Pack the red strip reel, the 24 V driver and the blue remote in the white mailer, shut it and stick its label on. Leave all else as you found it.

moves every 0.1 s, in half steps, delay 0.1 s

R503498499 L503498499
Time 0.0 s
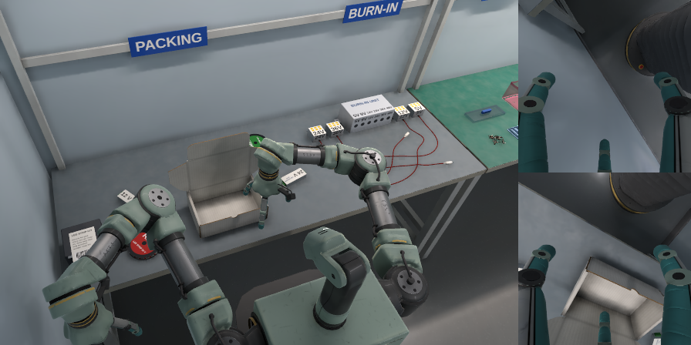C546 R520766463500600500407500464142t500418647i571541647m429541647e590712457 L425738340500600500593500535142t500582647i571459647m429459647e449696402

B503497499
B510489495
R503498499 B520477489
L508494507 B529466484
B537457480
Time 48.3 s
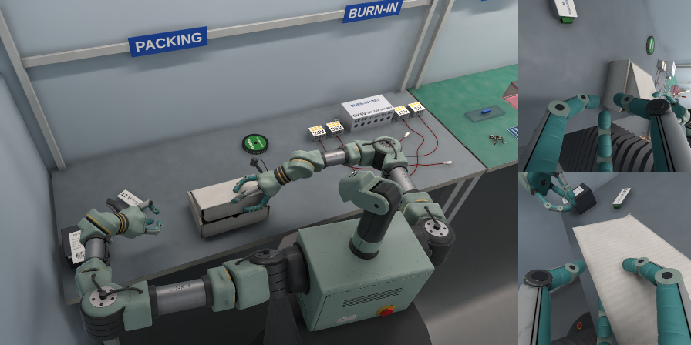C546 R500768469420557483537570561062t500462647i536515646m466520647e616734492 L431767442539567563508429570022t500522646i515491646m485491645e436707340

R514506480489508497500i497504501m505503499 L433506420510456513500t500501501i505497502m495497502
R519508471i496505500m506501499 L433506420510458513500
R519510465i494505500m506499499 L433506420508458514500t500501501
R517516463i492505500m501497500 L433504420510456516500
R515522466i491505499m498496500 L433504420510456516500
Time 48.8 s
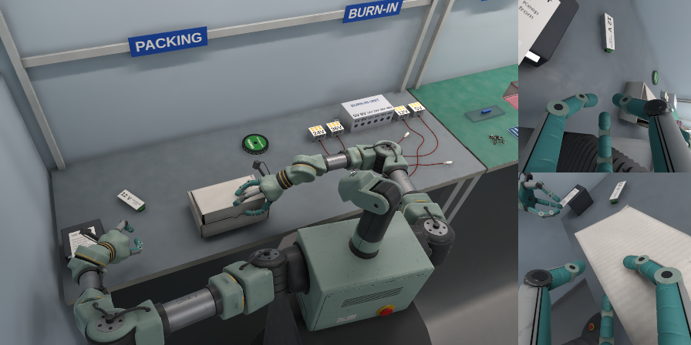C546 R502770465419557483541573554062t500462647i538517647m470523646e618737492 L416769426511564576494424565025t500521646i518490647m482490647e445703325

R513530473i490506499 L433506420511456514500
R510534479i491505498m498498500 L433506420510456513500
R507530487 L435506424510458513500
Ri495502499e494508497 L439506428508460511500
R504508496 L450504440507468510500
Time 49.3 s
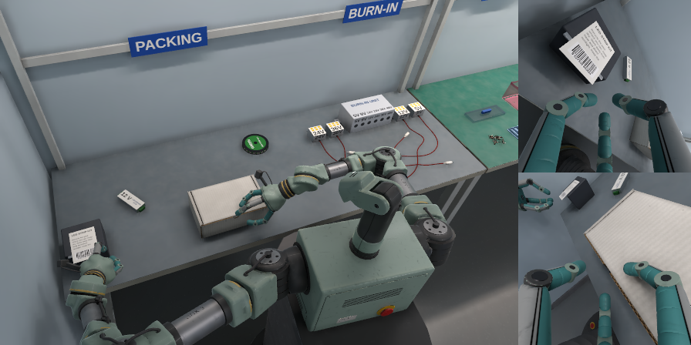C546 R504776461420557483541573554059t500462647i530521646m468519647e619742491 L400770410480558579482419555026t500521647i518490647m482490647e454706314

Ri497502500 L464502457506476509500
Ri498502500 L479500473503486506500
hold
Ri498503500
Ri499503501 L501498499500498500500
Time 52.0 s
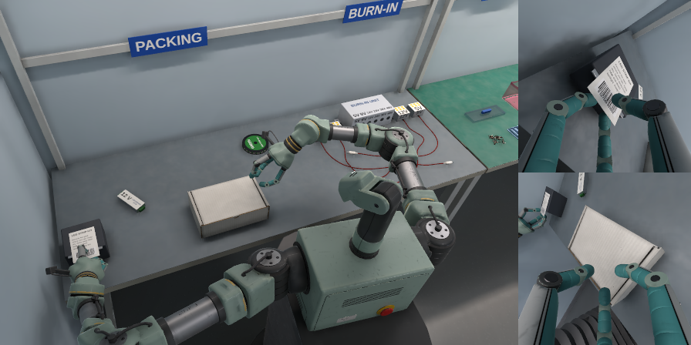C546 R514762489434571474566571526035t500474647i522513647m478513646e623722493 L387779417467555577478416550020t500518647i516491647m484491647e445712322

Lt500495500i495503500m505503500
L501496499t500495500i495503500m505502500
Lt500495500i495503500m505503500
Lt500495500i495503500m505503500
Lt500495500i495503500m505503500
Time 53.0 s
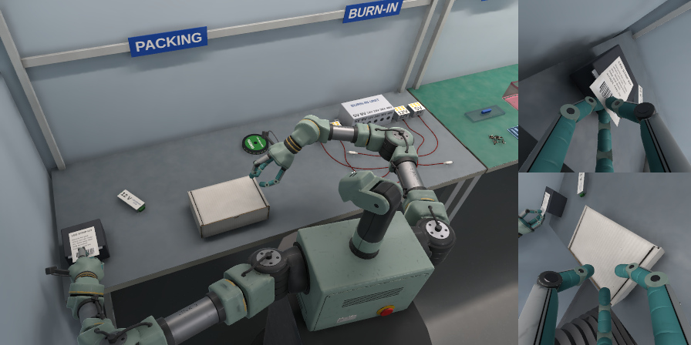C546 R514762489434571474566571526035t500474647i522513647m478513646e623722493 L387778417467554577478416550000t500509646i506497646m494496646e445712322

L506488492t500481489m522513482
L509478486
L512466480
L512454478i478512483
L509438483m521512483
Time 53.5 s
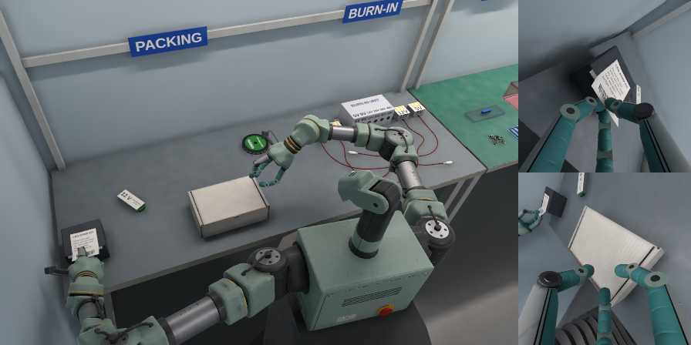C546 R514762489434571474566571526035t500474647i522513647m478513646e623722493 L388774414466555577478416550000t500508646i505497645m495497645e447708320

L509426489500502500500
L516418499500504500500
L531420509503510500500
L558438531504526499500
L583462551507542499500
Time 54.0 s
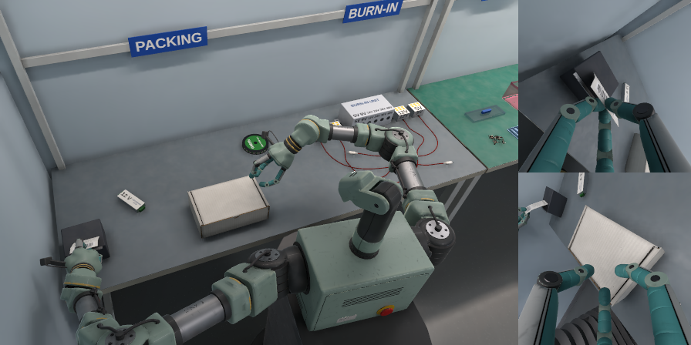C546 R514762489434571474566571526035t500474647i522513647m478513646e623722493 L393760415471554579481416551000t500508646i505497645m495497645e451699318

L602482568509556497500
L611496576510560496500
L613500579510560496500
L613500579510560496500
L615500581509558497500
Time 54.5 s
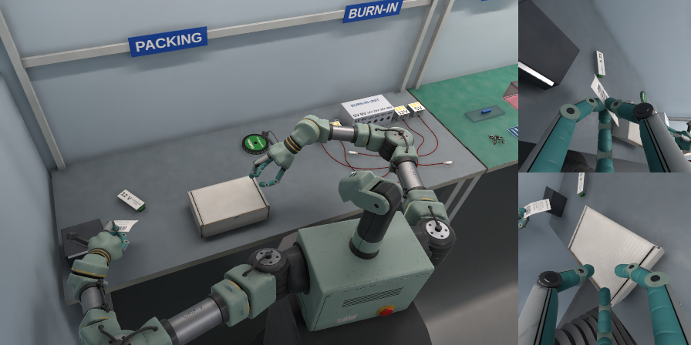C546 R514762489434571474566571526035t500474647i522513647m478513646e622722493 L416758430506549587499413549000t500508646i505497645m495497645e447709321

L615500581509558497500
L615500581509558497500
L613500582509560497500
L613500582509560497500
L613500582509558494500
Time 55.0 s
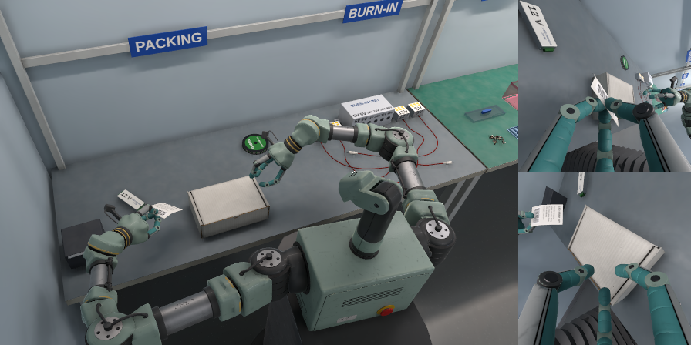C546 R514762489434571474566571526035t500474647i522513647m478513646e623722493 L440759447543544579517410540000t500508646i505497645m495497645e437716335

L615500581509558494500
L615500581509558494500
L616500582509558497500
L615500584509558497500
L611500579509556497500
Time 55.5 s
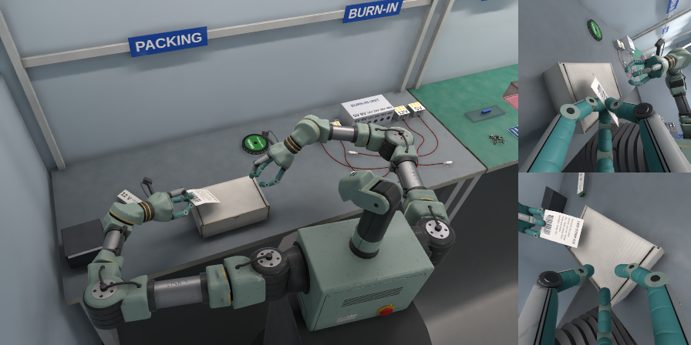C546 R514762489434571474566571526035t500474647i522513647m478513646e623722493 L465759464574538556528407525000t500508646i505497645m495497645e429723362

L601500572509550497500
L578500555507538499500
L555498536504526499500
L529496519e504504547
L514496506e501496524
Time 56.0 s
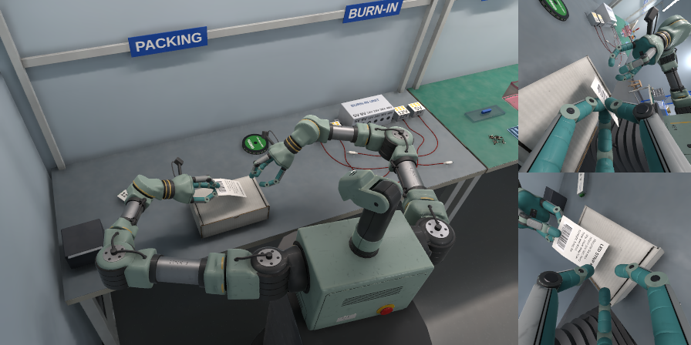C546 R514762489434571474566571526035t500474647i522513647m478513646e623722493 L481759475587534536532406513000t500508646i505497645m495497645e429728383

Le501498513
hold
hold
hold
hold
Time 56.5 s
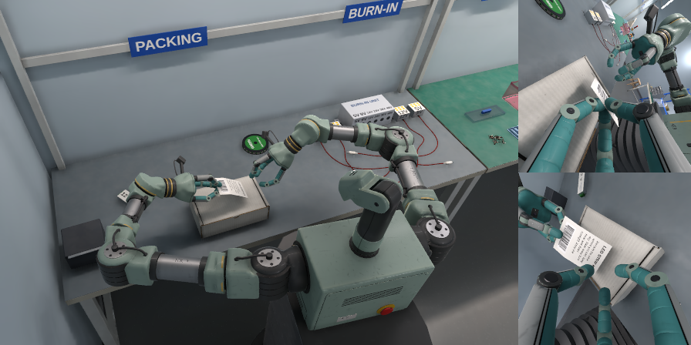C546 R514762489434571474566571526035t500474647i522513647m478513646e623722493 L481759475587534535532406513000t500508646i505497645m495497645e429727384

L501512499498500507500
L501526499496500513500
L499536499496502515500
R499500496 L497534497496502513500
R480508488 L494532497
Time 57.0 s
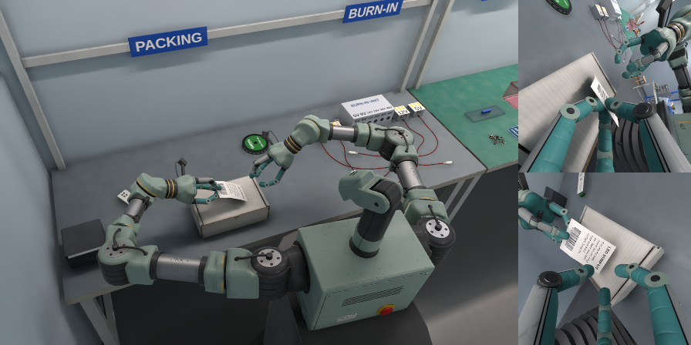C546 R514762489434571474566571526035t500474647i522513647m478513646e623722493 L480765475585541534538409515000t500508646i505497645m495497645e429727385

R456522478 L494532494
R433534468 L493530496
R423542464 L492530494
R435542468 L492528494
R458540477 L494528494
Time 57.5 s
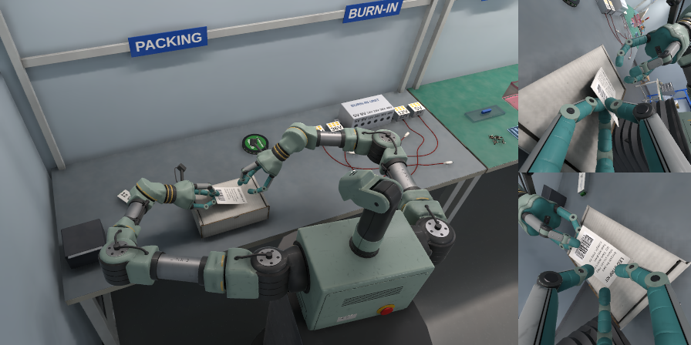C546 R501769484435571473566571526035t500474647i522513647m478513646e610726492 L478772474584542534539409515000t500508646i505497645m495497645e429729385

R480536488 L497518494
R493532493 L500508497t500486492i483509488m517509488
R499522496 Lt500495498i494503497m506503497
Lt500501500i501500500m499500500
Lt500502500i502499500m498499500
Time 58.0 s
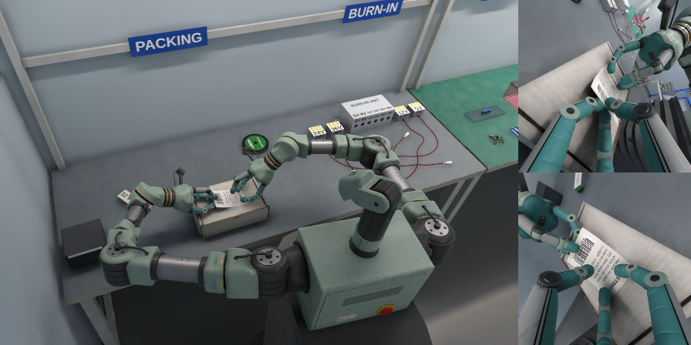C546 R498775482434571474566571526034t500474647i522511646m478512646e608730491 L478775474584542534539409515000t500509647i506497646m494496646e429730385

Lt500503499i503498499m497499499
Ri501503501 Lt500504500i504498500m497499500
Lt500506500i507496501m495497500
Ri501504501 Lt500504500i508495501m494497501
Rm500502501 Lt500502500i509495502m494497501
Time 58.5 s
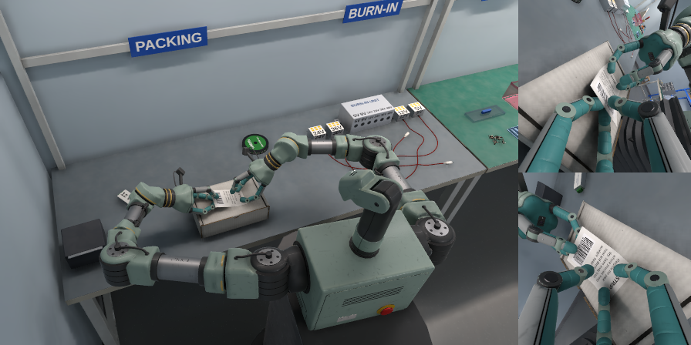C546 R498775482434571474566571526034t500474647i522511646m478512646e607730491 L478775474584542534539409515011t500516646i510494645m489493646e429730385

Ri501505501 Li509495502
Lm499499501
Ri501505501
Ri501506501m500503500 Li503499501m501500500
hold
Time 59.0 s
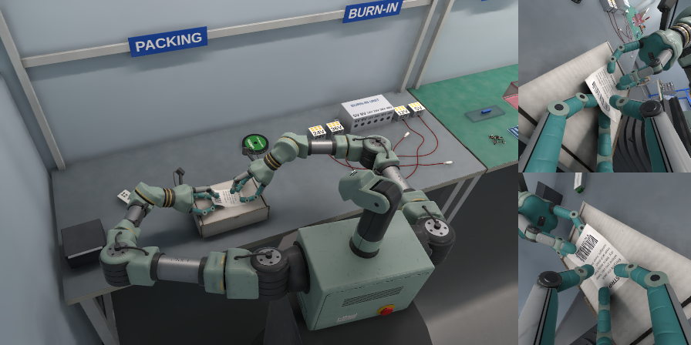C546 R498775482434571474565571526034t500474647i522511646m478512647e607730491 L478775474584542534539409515018t500516646i516490646m486491647e429730385

Ri501506501 Li502500501
Ri501506501 Li501500502
hold
Ri501507502
L500496497i500500501
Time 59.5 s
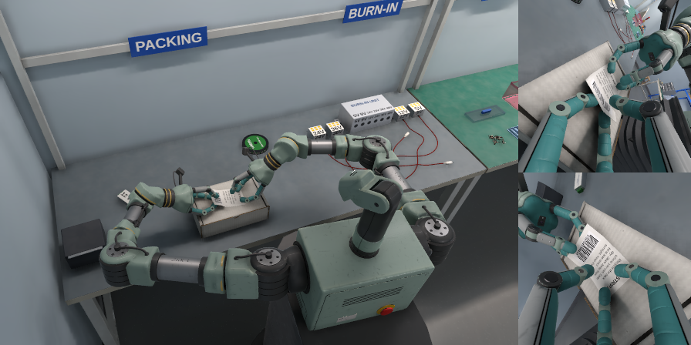C546 R498775482434570474565571526035t500474647i522512646m478513646e607730491 L477775474584542534539409515018t500516646i516491647m486492647e429730385

L483494491
Rm499502501 L461490480i500501500
L438482468i499502499
R501502499i501508501 L426472455t500504500i501500498m497498500
R492502494 L423456441t500512500i509494499m489494500
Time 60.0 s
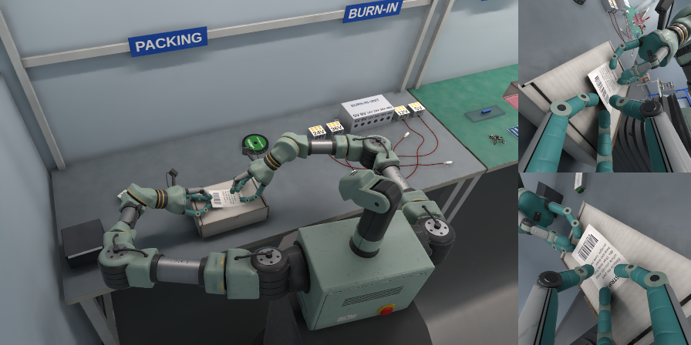C546 R498774482434570474565571526034t500474647i522512647m478513647e607730491 L469773469584542534539409515018t500517646i516492647m486491647e429729381

R482502490 L422444431t500520500i516490499m482490500
R471504484 L419436423t500518500i515491500m484491500
R466504480i503507502 L420436421t500511500
R465504481i504506503 L433446431i505497500
R465504481i505506503 L448458447
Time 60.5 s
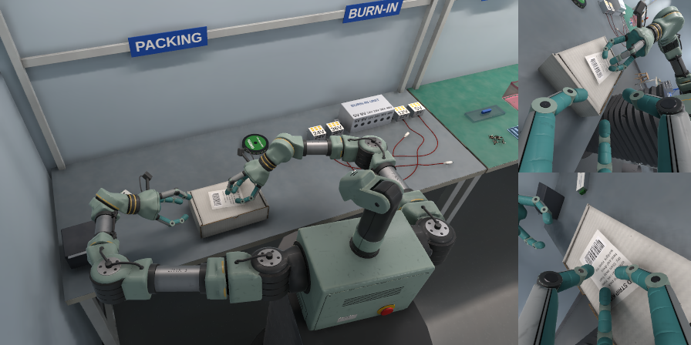C546 R493774480434571474566571526034t500474647i520514646m478514647e602730490 L452761455584542534539409515058t500538647i532482647m468481647e428724369

R465504481m499500501 L472474469
R465504481i506506503m499500500
R465506481i507506503
R463506483i508505503
R465504481
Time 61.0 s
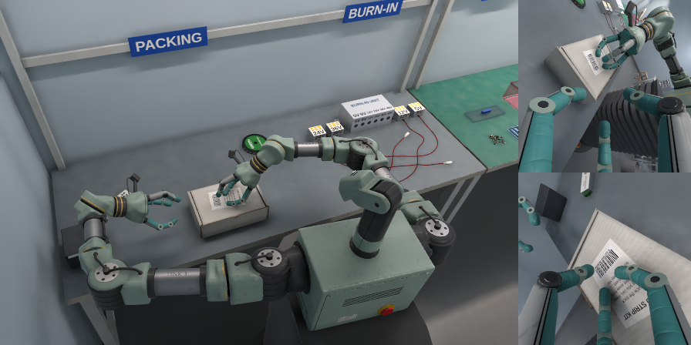C546 R485774477434571474566571526035t500474647i520513646m478513647e595730488 L448758451584542534539409515060t500538647i533481647m467481647e428723367

R465504481i508506503
R465504481m501500500
R468504481
R478504486
hold
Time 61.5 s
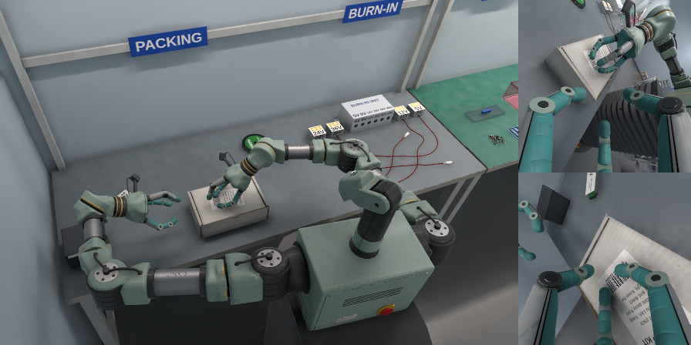C546 R478774474434571474565571526035t500474647i523512646m478513647e588730485 L448758451584542534539409515060t500538647i533481647m467481647e428723367

hold
Ri505507503
Rm499500500
Ri504508503
R506486497t500492500i512513502m492504500 L501496499
R510458499t500488500i517516501m489506500
R532434505t500489500i519517500
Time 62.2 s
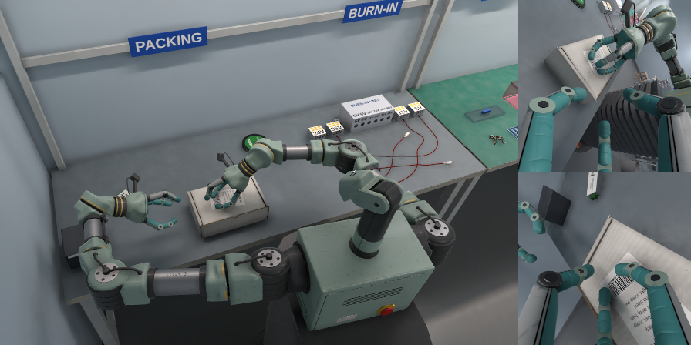C546 R478774474434571474565571526043t500471647i526514648m475514647e587729485 L448758451584542534539409515060t500538647i533481647m467481647e428723367

R571424512i513511499
R607428518i499497499
R630436522i493492499
R635444522500498500500i492492499
R634446523
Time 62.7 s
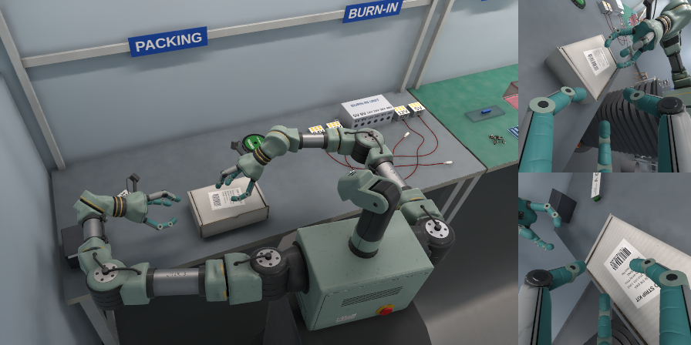C546 R495760477434571474566571526063t500462647i536522647m467519647e607720492 L448758451584542534539409515060t500538647i533481647m467481647e428723367

R633448522
R631448523i499499500
R619452519
R596462515
R565474509
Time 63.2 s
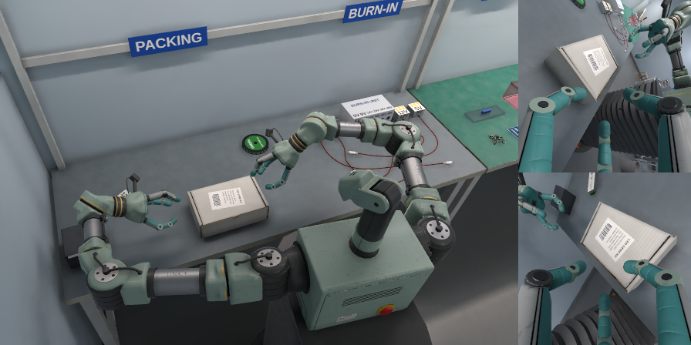C546 R521750482434571474565571526060t500462647i533519647m467519647e632715493 L448758451584542534539409515060t500538647i533481647m467481647e428723367

R534486503
hold
hold
hold
hold
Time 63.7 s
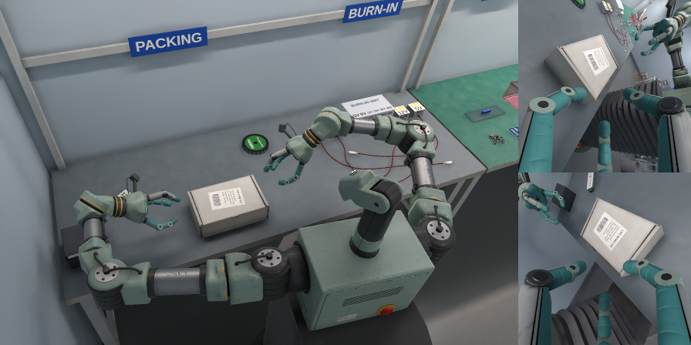C546 R527748483435571473566571527060t500462647i533519647m467519647e636714493 L448758451584542534539409515060t500538647i533481647m467481647e428723367

hold
hold
hold
hold
hold
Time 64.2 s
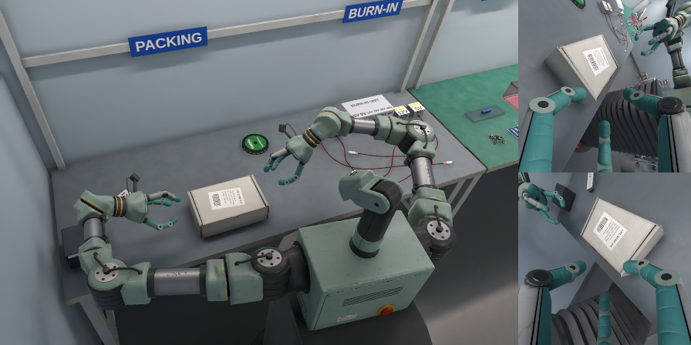C546 R527748483435571473566571527060t500462647i533519647m467519647e636714493 L448758451584542534539409515060t500538647i533481647m467481647e428723367

hold
hold
hold
hold
hold
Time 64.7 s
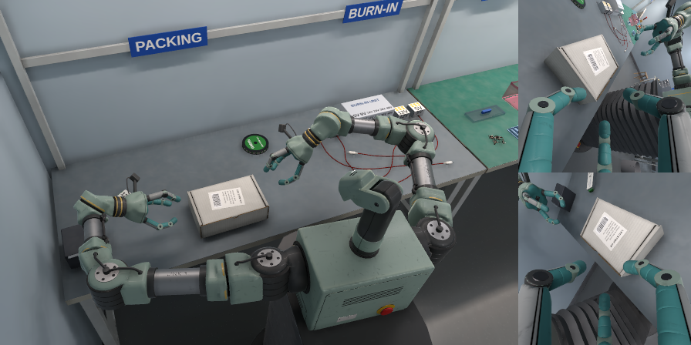C546 R527748483435571473566571527060t500462647i533519647m467519647e636714493 L448758451584542534539409515060t500538647i533481647m467481647e428723367

done
